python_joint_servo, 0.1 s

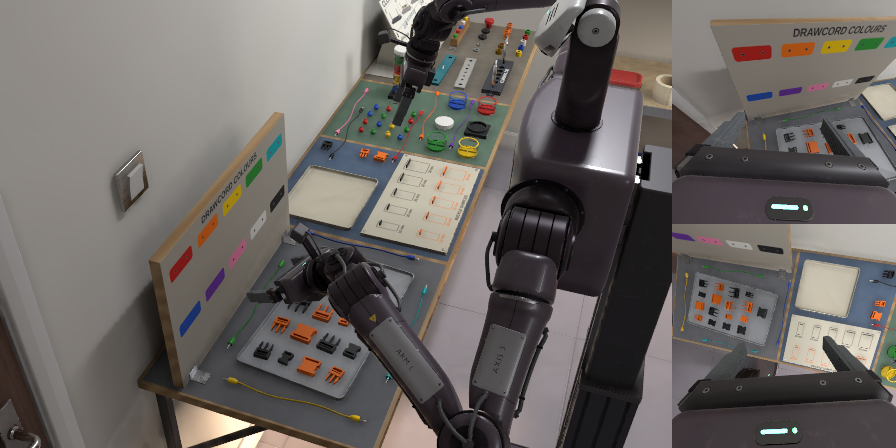R joints -1 111 11 120 -68 20 115, 441 -350 373, 28 15 -95, 26 -96 -8, 110. L joints 0 51 -6 131 -44 -42 75, 516 185 291, 78 -28 -56, -33 -94 0, 110. Torso joints 842. Base. Camera 47 1151 1276, 27 -73 -63, -94 -34 0
right.servo_j([-0.017, 1.934, 0.189, 2.088, -1.186, 0.357, 2.008])
right.gripper.move(0.110)
left.servo_j([-0.001, 0.882, -0.107, 2.294, -0.767, -0.726, 1.310])
left.gripper.move(0.110)
torso.move(0.842)
base.move(0.000, 0.000, 0.000)

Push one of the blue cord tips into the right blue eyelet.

right.servo_j([0.000, 1.766, 0.136, 2.119, -1.135, 0.187, 1.910])
left.servo_j([0.001, 0.882, -0.106, 2.294, -0.770, -0.726, 1.312])
